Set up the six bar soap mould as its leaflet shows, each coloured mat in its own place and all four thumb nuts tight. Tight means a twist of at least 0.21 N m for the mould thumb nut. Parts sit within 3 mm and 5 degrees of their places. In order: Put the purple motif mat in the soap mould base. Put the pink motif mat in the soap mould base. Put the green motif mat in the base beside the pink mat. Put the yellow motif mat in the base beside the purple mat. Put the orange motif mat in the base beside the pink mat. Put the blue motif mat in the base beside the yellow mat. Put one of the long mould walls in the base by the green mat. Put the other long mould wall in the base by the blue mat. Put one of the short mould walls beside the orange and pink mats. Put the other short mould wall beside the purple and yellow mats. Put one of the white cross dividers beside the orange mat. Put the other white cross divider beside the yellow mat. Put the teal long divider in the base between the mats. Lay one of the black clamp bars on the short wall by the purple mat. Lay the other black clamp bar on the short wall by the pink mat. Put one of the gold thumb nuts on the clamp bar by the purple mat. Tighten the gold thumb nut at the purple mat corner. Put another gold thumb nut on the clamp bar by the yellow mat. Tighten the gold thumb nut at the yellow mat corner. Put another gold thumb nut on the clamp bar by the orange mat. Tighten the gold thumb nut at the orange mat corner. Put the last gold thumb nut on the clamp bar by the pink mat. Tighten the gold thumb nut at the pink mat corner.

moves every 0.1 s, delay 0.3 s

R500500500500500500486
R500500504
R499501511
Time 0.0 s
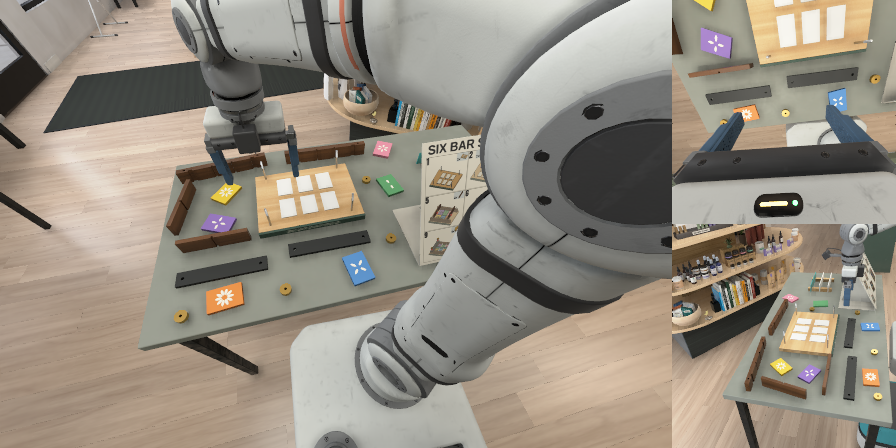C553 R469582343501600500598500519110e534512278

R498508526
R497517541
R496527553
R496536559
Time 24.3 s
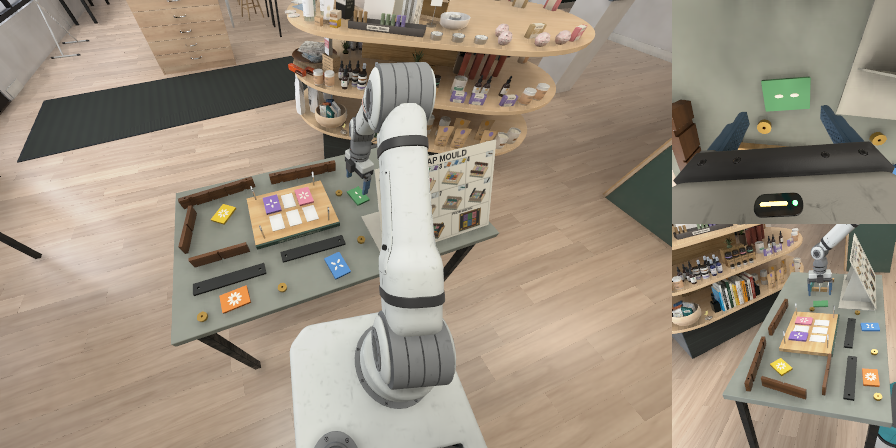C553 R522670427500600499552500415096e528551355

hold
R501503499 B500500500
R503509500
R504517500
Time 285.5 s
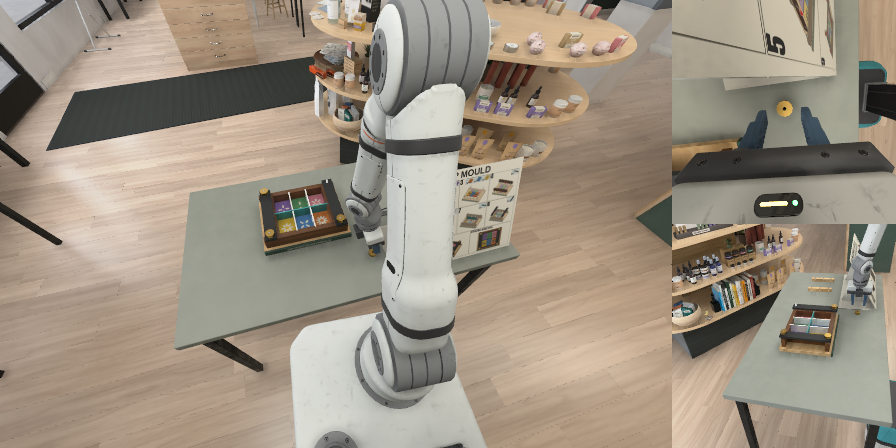C553 R534671361524597505523499403044e525526327

R500507500
R499515500
R499520500
R500523500
R500522500
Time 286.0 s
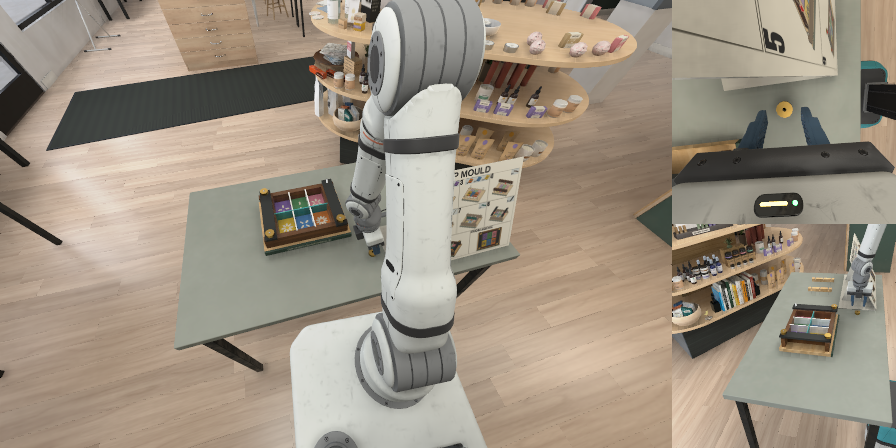C553 R534672361524597505522499403044e525527329

R500518499
R500511500
R500505500
hold
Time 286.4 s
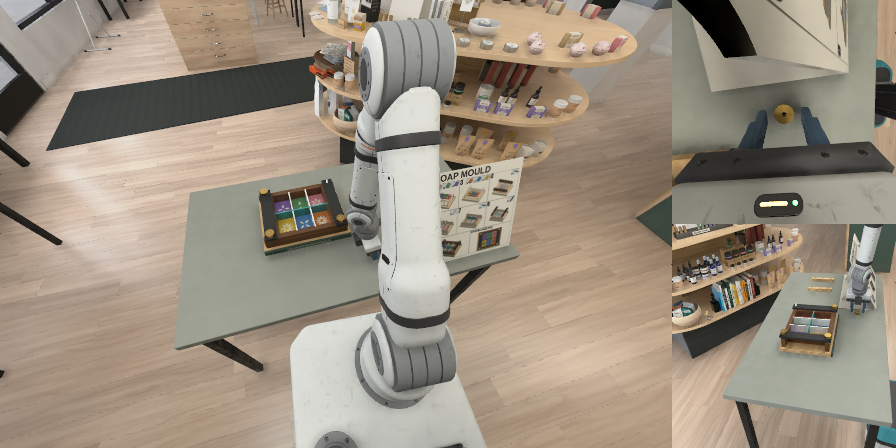C553 R534682361524597505522499403044e523533338

hold
R500499500500500500460
R500499500500500500460
R500500500500500500460
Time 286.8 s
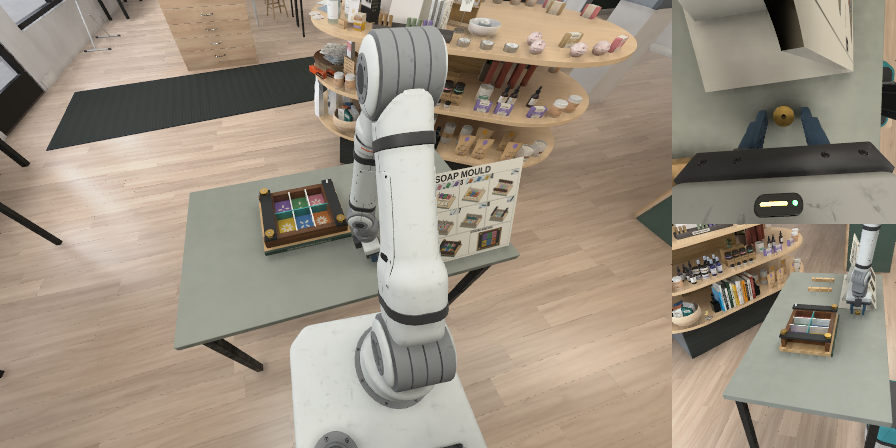C553 R534684361524597505522499403044e523536341

R500500500500500500463
hold
hold
hold
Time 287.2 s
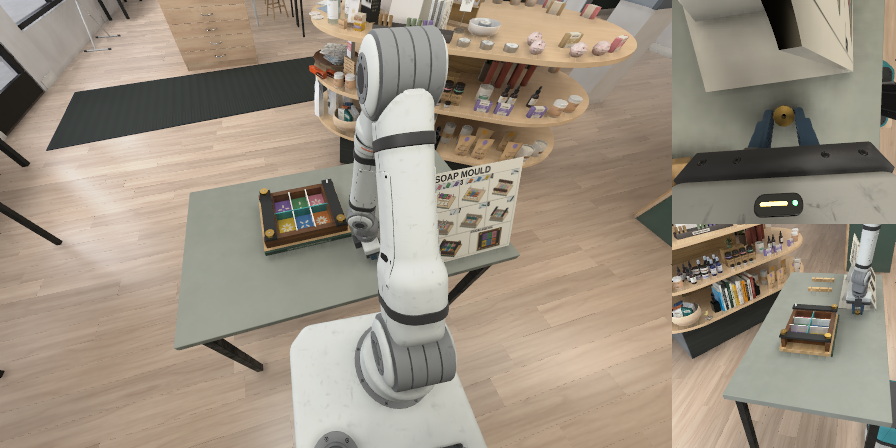C553 R534684361524597505522499403028e523536340

hold
R500492500
R500483500
R500471500500499500500
R499462501500497500500
R495457505500490500500
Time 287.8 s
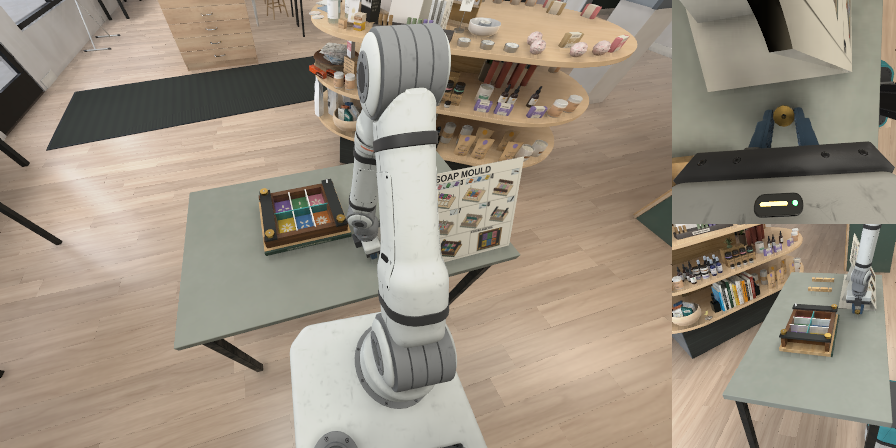C553 R534682361524597505522499403027e523535339

R491458509500482500500
R486463515500472500500
R482470520500465500500
R480482523500460499500
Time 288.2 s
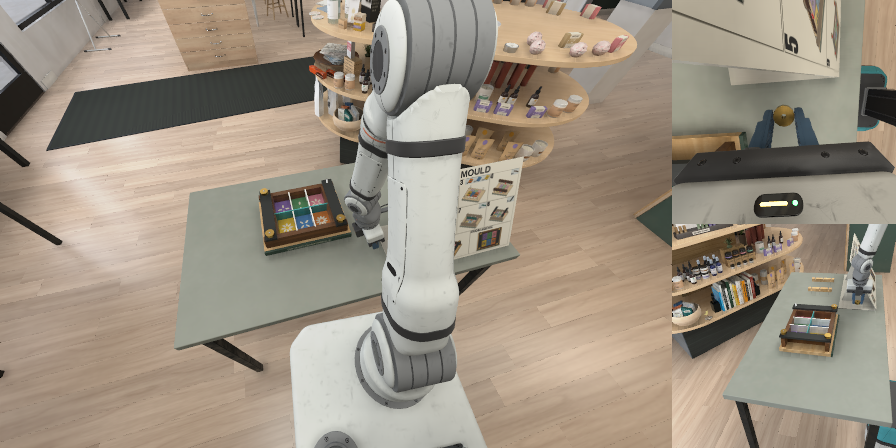C553 R532667363523597508532500405027e525525325

R479492525500458499500
R479499525500457500500
R480500524500458501500
R482500522500460500500
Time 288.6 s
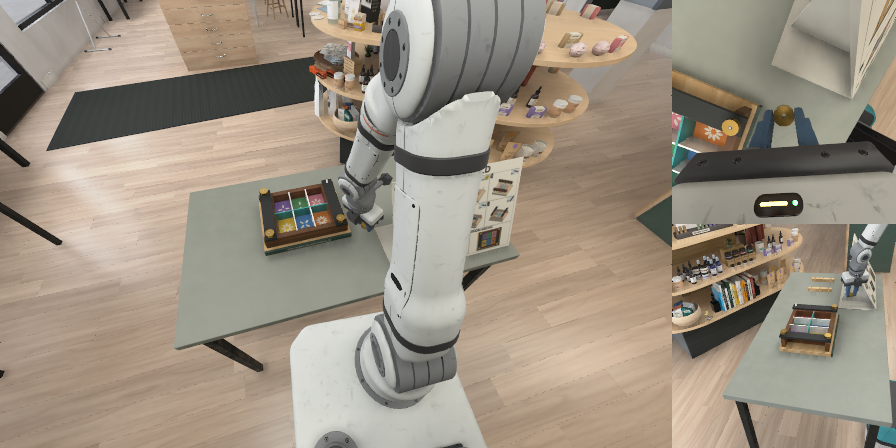C553 R525656371517597518574499432027e526520314

R483499522500463500500
R484500521500464500500
R485500520500464500500
R485499520501464500500
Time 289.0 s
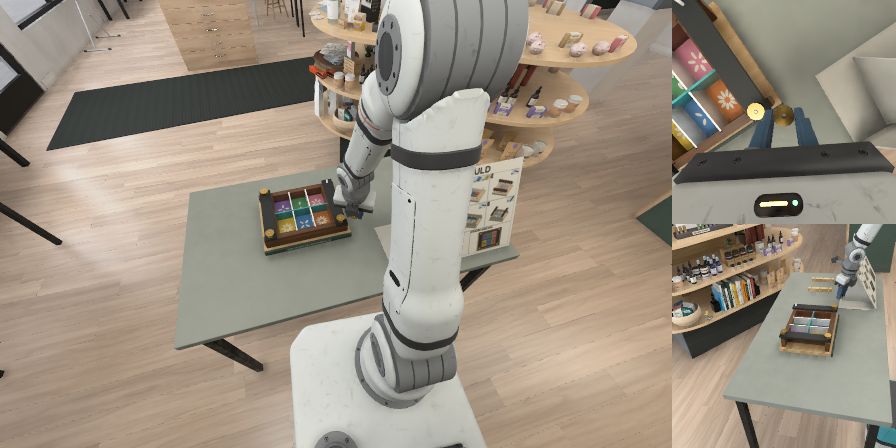C553 R518656379506597523597500477027e525521317

R484499521500463500500
R485500522500461500500
R485500523500459500500
R485500523501458500500
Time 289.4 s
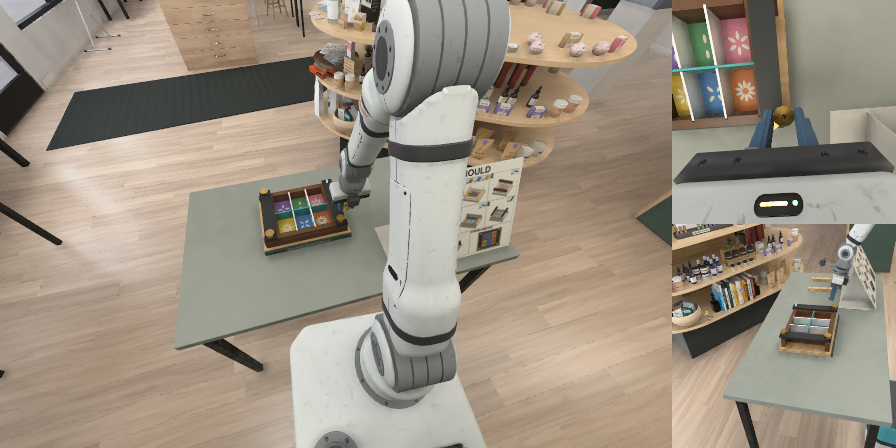C553 R510656389492597523594500533027e526523321

R485500523500458500500
R486500524500458500500
R488499525500457500500
R489499525500457501500
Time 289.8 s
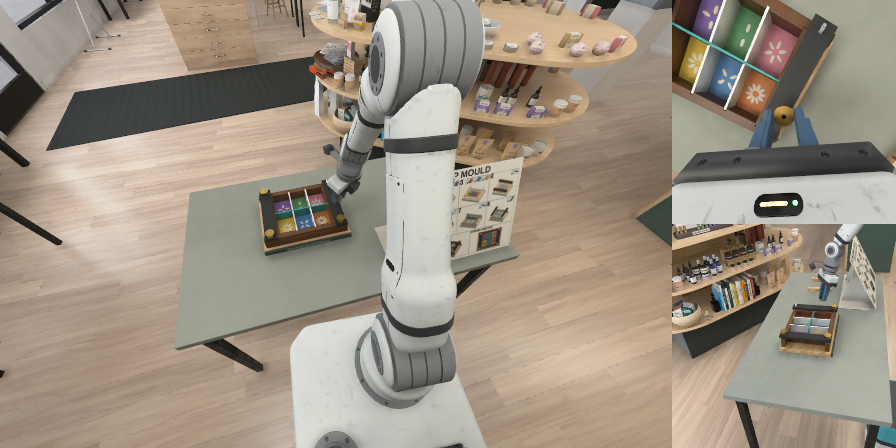C553 R504656398481597514560500580027e525528329

R490500525500458501500
R491500525501458500500
R492500525501458500500
R493500525500458500500
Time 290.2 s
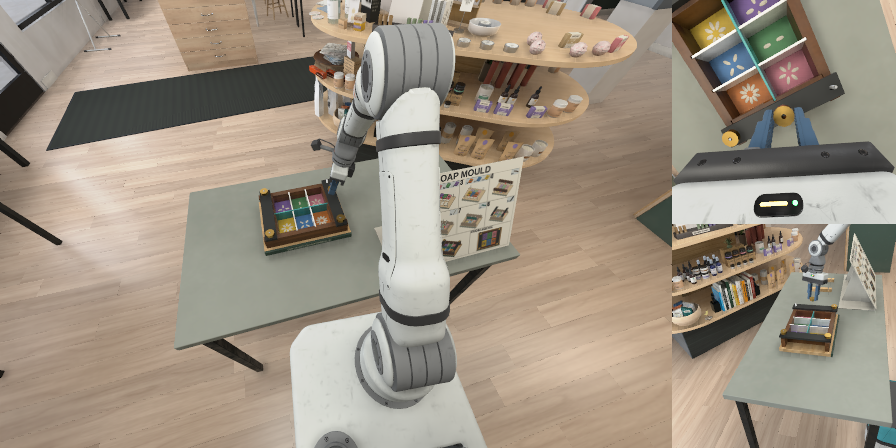C553 R499656408475597500504501600027e524535340

R494500525500458500500
R495500525501460500500
R496502521501467500500
R498506516500475500500
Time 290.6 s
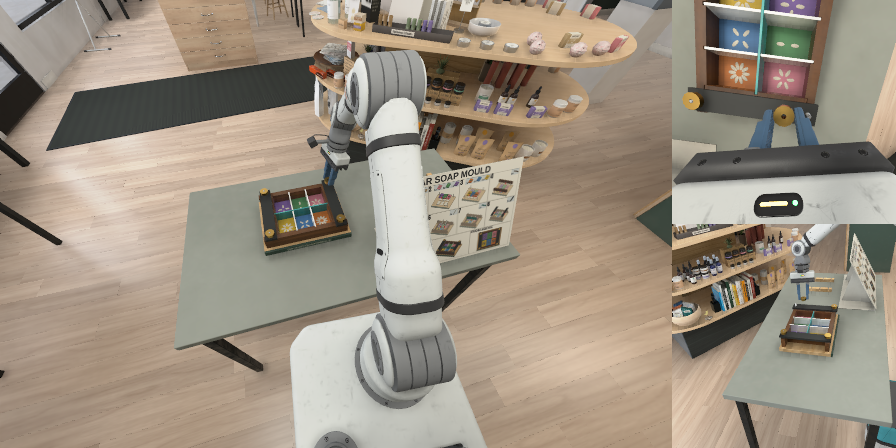C553 R496656419480597486446501584027e521545350

R499509509500485500500
R500510504500493500500
R500507501
hold
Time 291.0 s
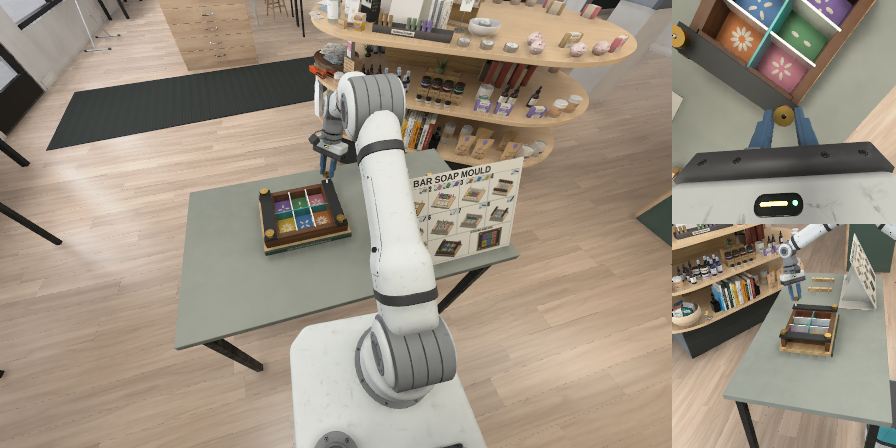C553 R494658427487597478416501554027e518556358

hold
hold
hold
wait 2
R501500499
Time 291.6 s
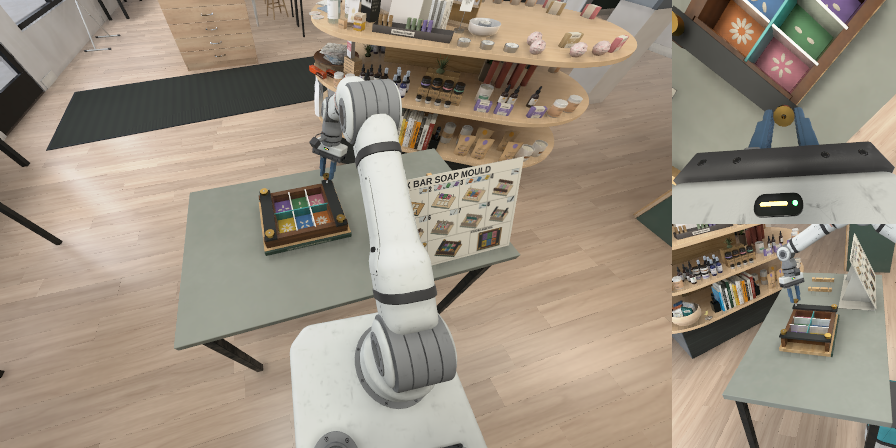C553 R494661428488597478414501551027e517559360

R501502500
R500504500
R500506500
R500506499
R500506499
R500505500
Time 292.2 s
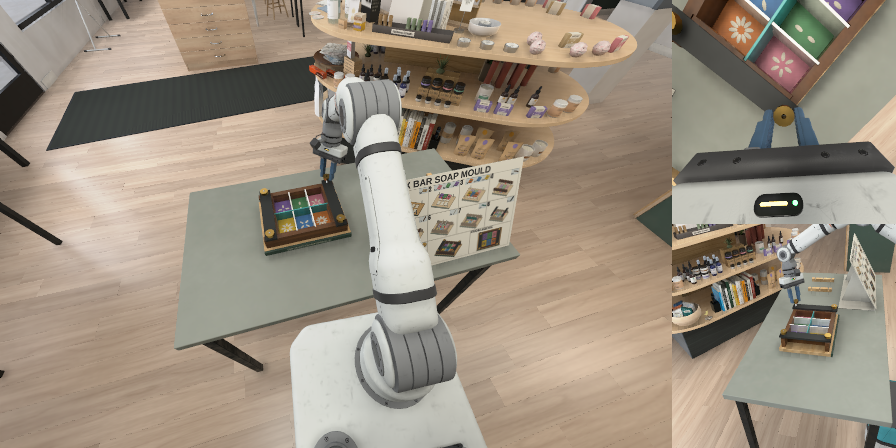C553 R494662428488597478414501551027e517560360

R500504500
hold
hold
R500500499500499500515
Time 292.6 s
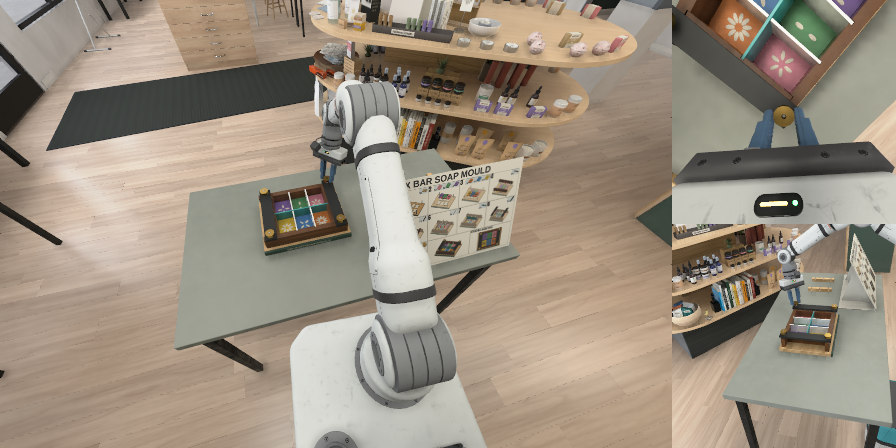C553 R494664428488597478414501551027e517561361

R500500499500499500507
hold
R500500500
R500500500501499500500
R500500500502497500500
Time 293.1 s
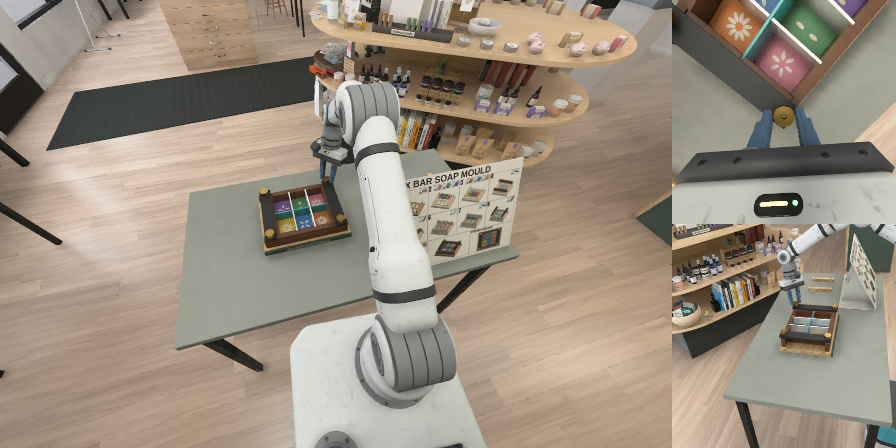C553 R494664427488597478414501550035e517561361

R500499500504492499500
R500500500506486498500
R500500499508482498500
R500500499509479498500
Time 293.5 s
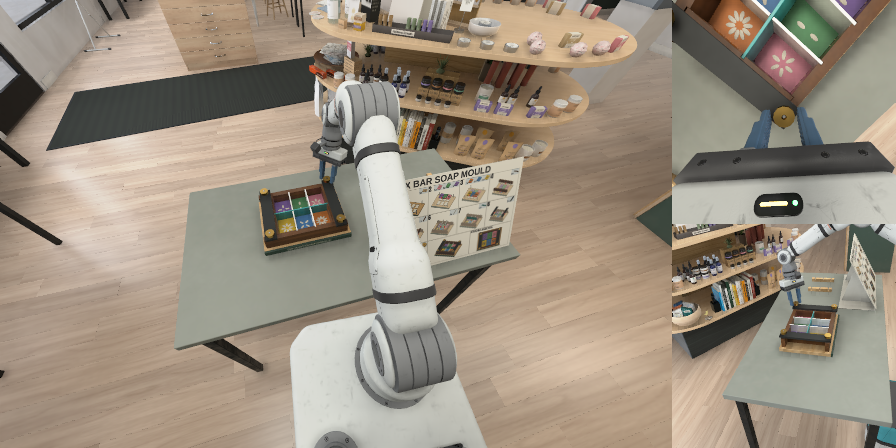C553 R494664427488597478413501549034e517560361

R500499500510479498500
R500499500510479497500
R500499500508482497500
R500499500506487498500
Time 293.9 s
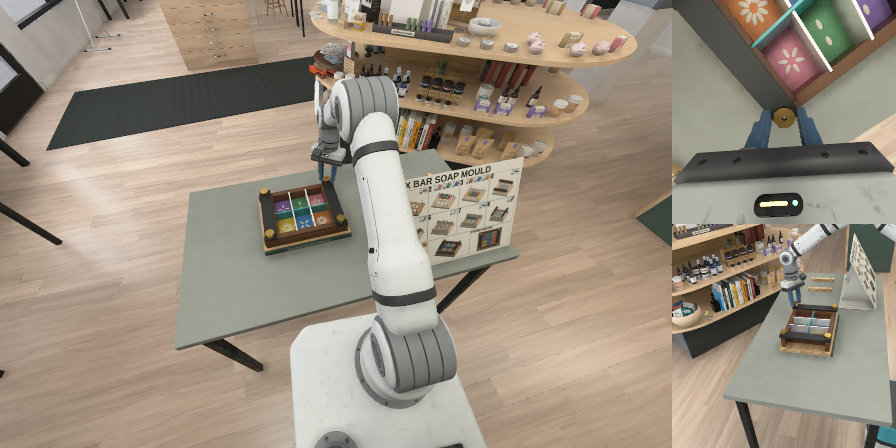C553 R494665427495599487404499526034e515557358

R500500500504492499500
R500500500
R500500500500499500500
hold
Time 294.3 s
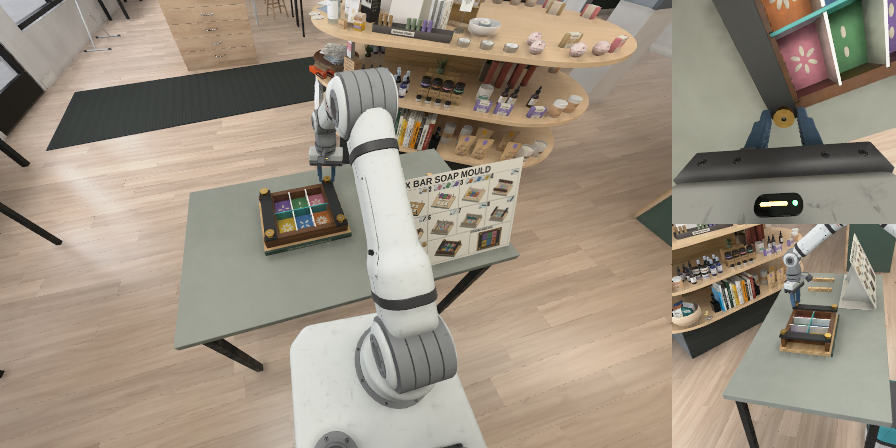C553 R494664428500600498400500501034e514553355

R500500500
R500500499500500500486
hold
hold
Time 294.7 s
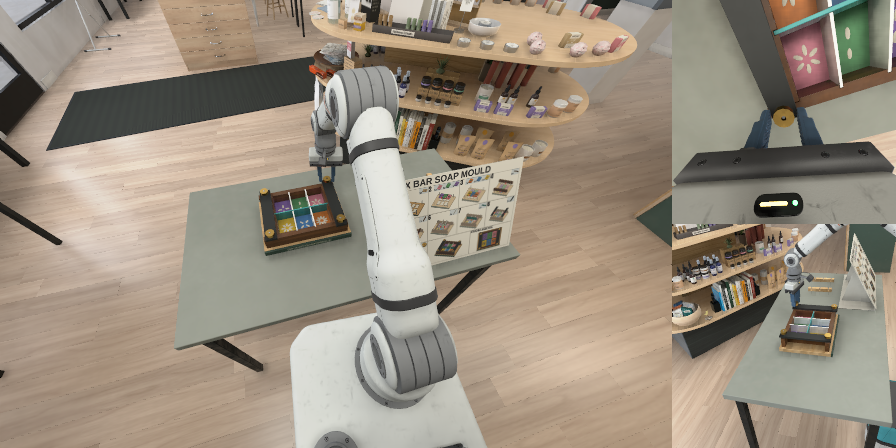C553 R494664428500600499400500498034e514552354

hold
hold
hold
R500499500500500500492
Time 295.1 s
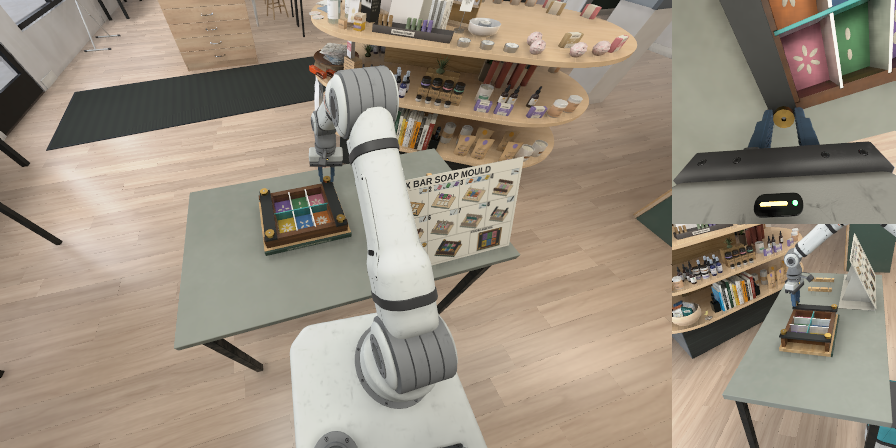C553 R494665427500600499400500498027e514552354

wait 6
R500499500500507500500
R500500500500525500500
R500501500500541500500
R500502500500548500504
R500503500500548500500
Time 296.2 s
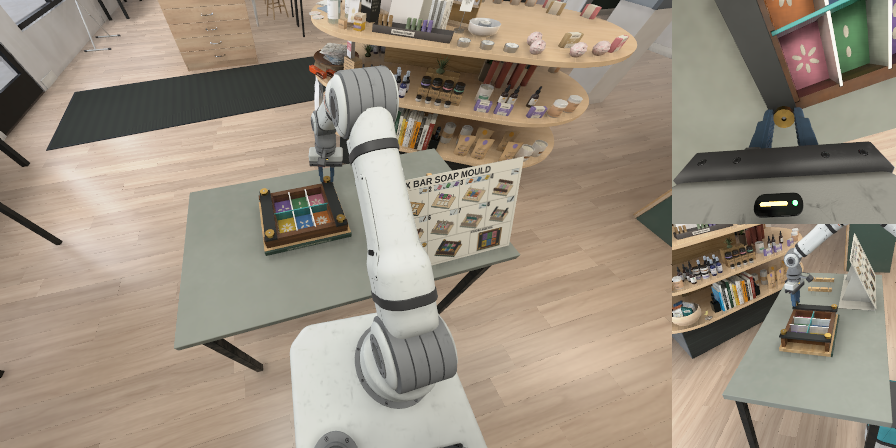C553 R494665427500600499400500505026e514552354

R500503500500548500500
R500502499500549500500
R500502499500549500500
R500503499500548500500
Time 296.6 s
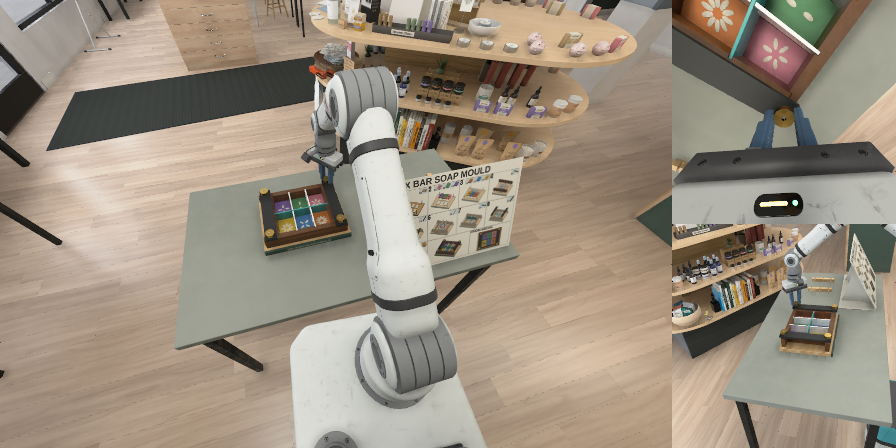C553 R494665428500600499425501566025e514552355

R500503499500548500500
R500502499500549500500
R500502499500549500500
R500503499500548500500
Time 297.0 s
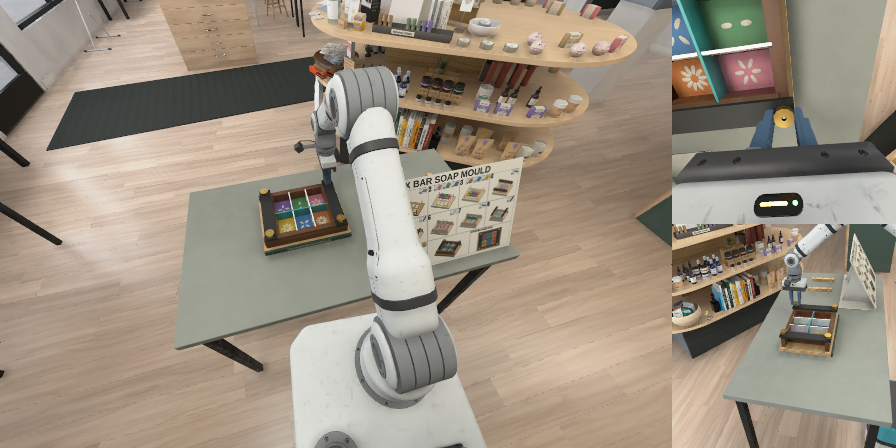C553 R494665428500600500484500599025e514552354

R500503499500548500500
R500502499500548500500
R500502499500549501500
R500503499500549501500
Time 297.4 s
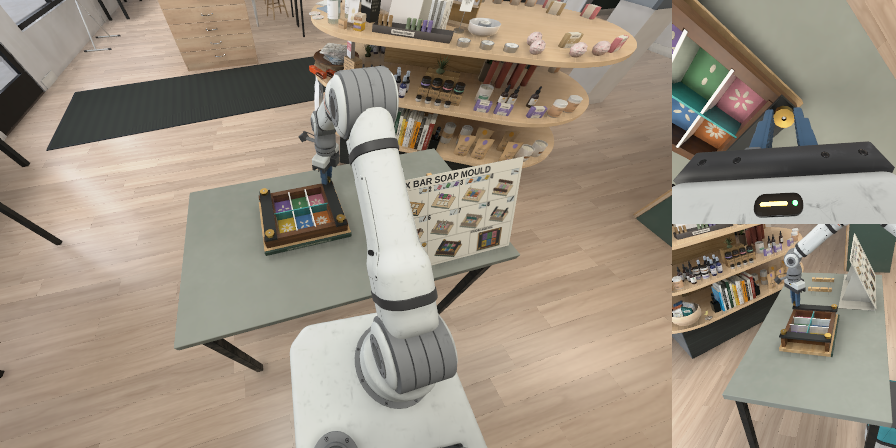C553 R494665428500600500544500590025e514552354

R500503499500549500500
R500503499499548500500
R500503499499548500500
R500502499500548500500
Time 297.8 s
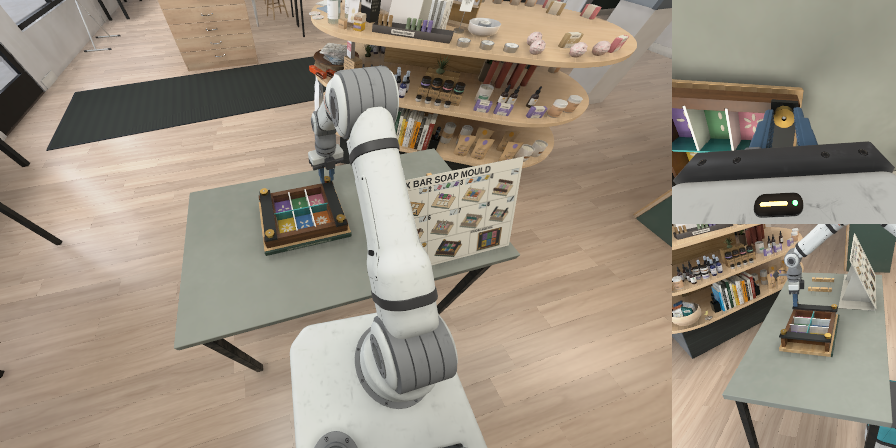C553 R494665428500600500594500533026e514552354

R500503499500549500500
R500503499500549501500
R500503499500548501500
R500503499500548500500
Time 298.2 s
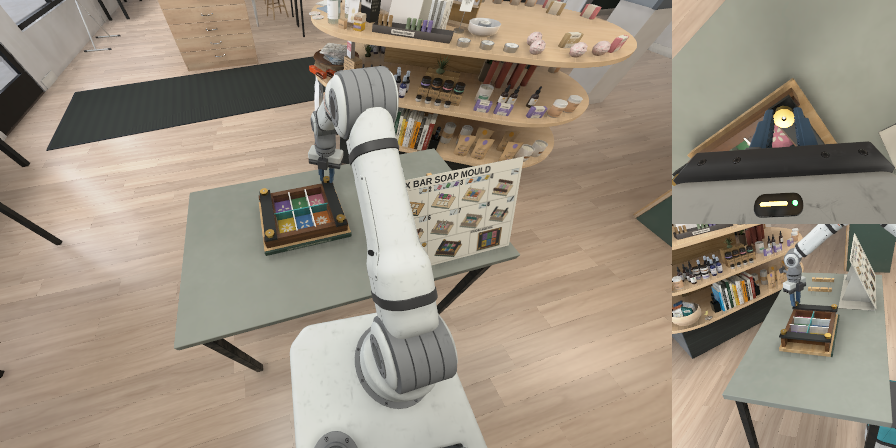C553 R494665428501600500594499466025e514552354

R500503499499548500500
R500503499499549501500
R500503499500549501500
R500503499500549500500
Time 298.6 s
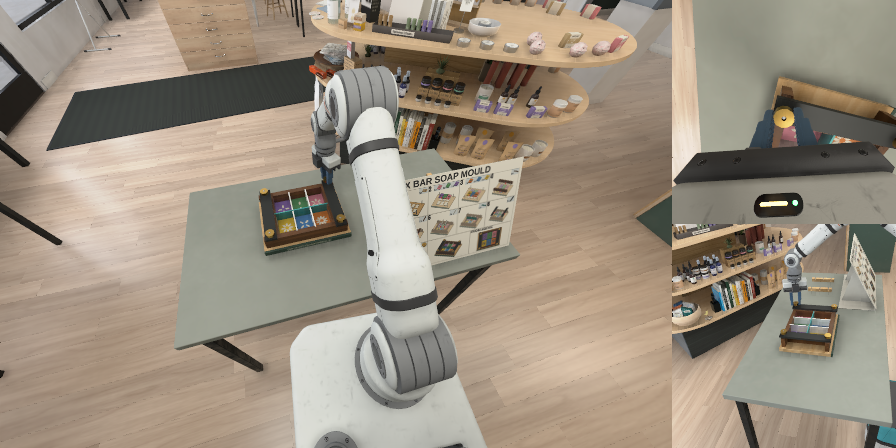C553 R494665428501600500550500414025e514552354

R500503499500548500500
R500504499500548500500
R500504499500548500500
R500503499500549500500
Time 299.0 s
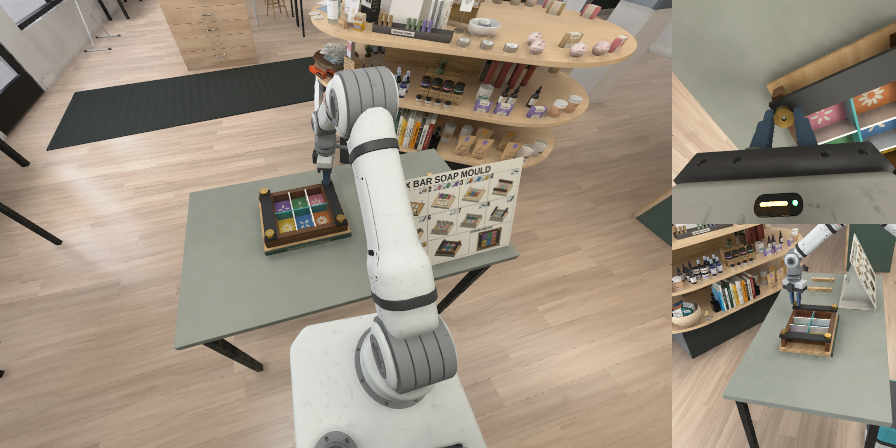C553 R494665428500600500483500401025e514552355

R500503499499548500500
R500503499499535500500
R500503499500516500500
hold
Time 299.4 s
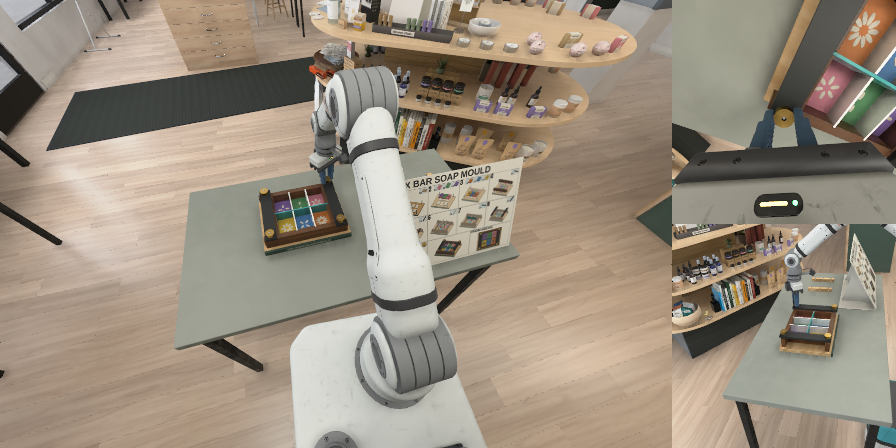C553 R494665428500600500424500435025e514552354

hold
R500501500500475500514
R500503500500450500509
R500503500500437500500
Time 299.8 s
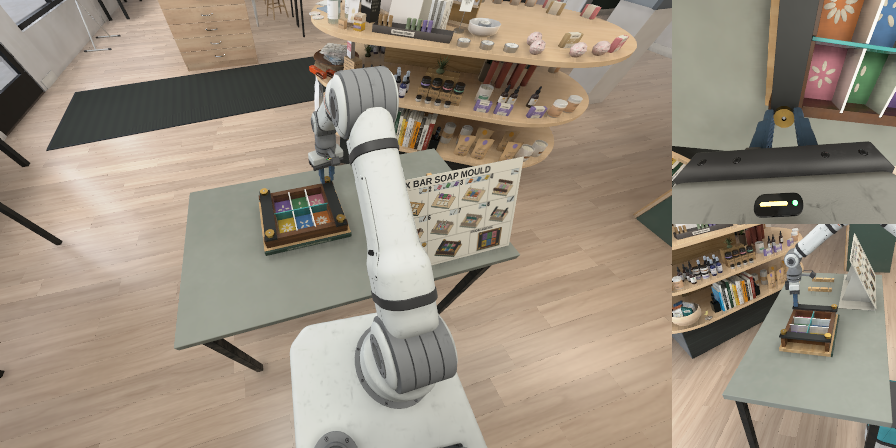C553 R494665428500600500411500454025e514552354

R500503499500436500500
R500500499500437500500
R500499499500437500500
R500499500500437500500
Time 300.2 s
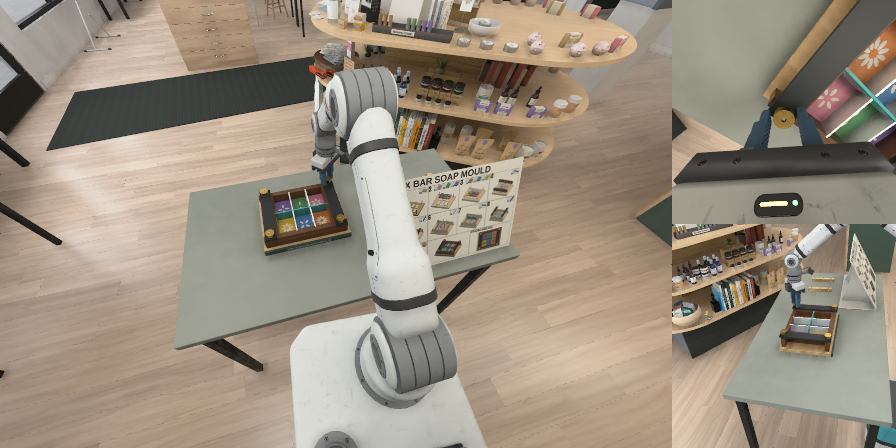C553 R494666428500600500459500409034e514552354

R500500500500437499500
R500500500500437499500
R500500500500437500500
R500500500500437500500
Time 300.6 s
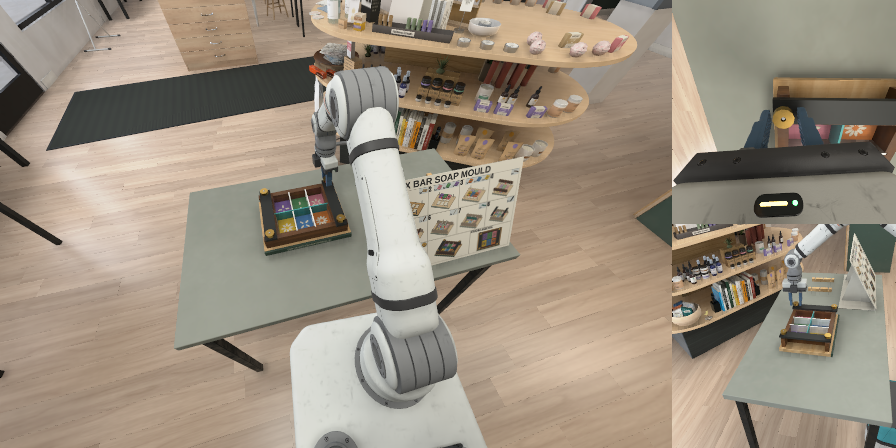C553 R494666427500600500546500411034e514552354

R500500500500438500500
R500499500500437500500
R500499500500437500500
R500500500500437499500
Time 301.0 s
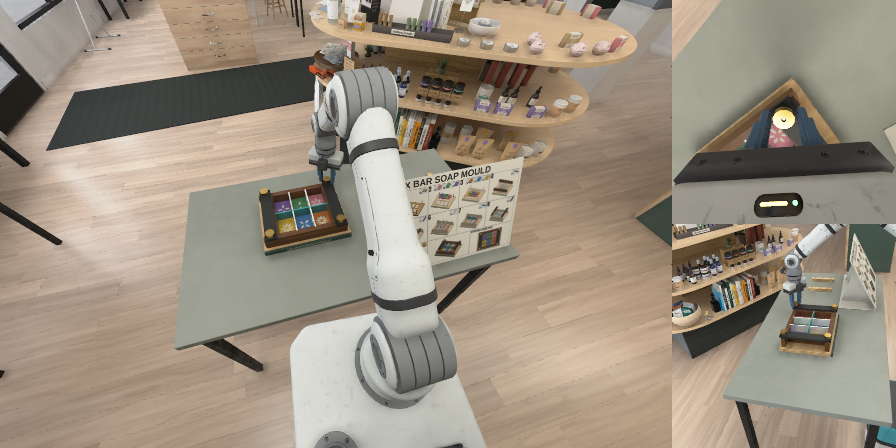C553 R494666427500600500598500481034e514552354

R500500499500437499500
R500500499500437500500
R501499500500438500500
R500499500500438500500
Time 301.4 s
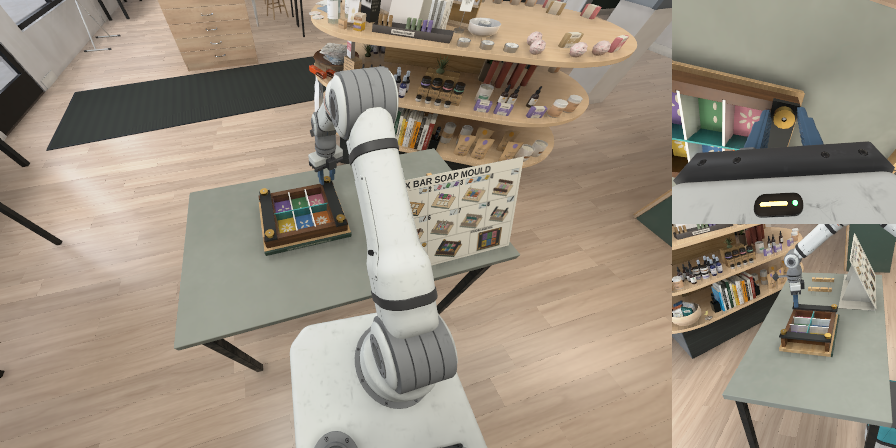C553 R494666428500600500576500565034e514552355

R500500500500437500500
R500500500500437500500
R500500500500437500500
R500500500500437500500
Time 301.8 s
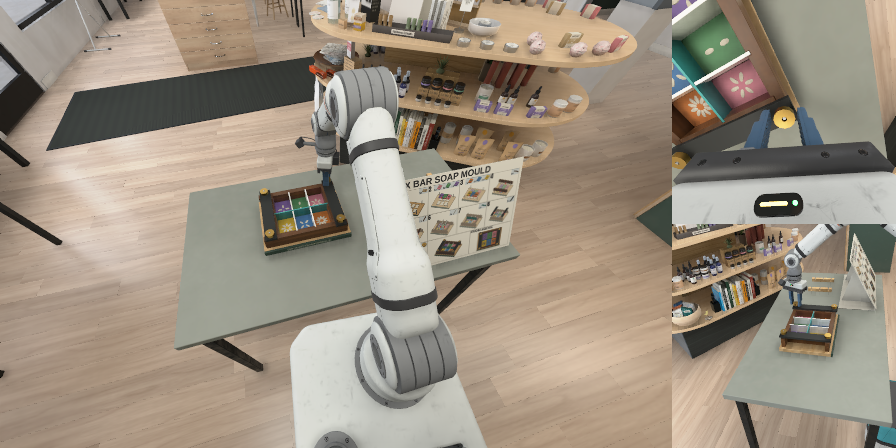C553 R494665428500600499509501600034e514552355

R500500500500445500486
R500500500501487500500
R500499499501533500500
R500499499500558500500
